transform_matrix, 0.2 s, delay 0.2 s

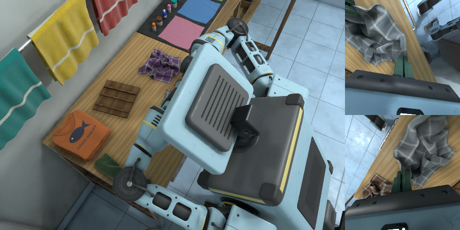R 408 -188 876, 1 0 -100, 68 73 1, 3. L 393 -47 874, 2 -1 -100, -66 75 -2, 2. Base. Camera 217 372 1811, 21 -43 -88, -91 -41 -2
right matrix: -0.733 0.680 0.011 0.408 0.681 0.733 -0.003 -0.188 -0.010 0.006 -1.000 0.876; gripper: 0.003
left matrix: -0.750 -0.661 0.017 0.393 -0.661 0.750 -0.009 -0.047 -0.007 -0.018 -1.000 0.874; gripper: 0.002
base: 0.000 0.000 0.000

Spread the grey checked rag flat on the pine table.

right matrix: -0.705 0.705 0.078 0.420 0.706 0.708 -0.010 -0.175 -0.062 0.048 -0.997 0.914; gripper: 0.004
left matrix: -0.759 -0.645 0.083 0.416 -0.648 0.761 -0.012 -0.018 -0.056 -0.063 -0.996 0.914; gripper: 0.004
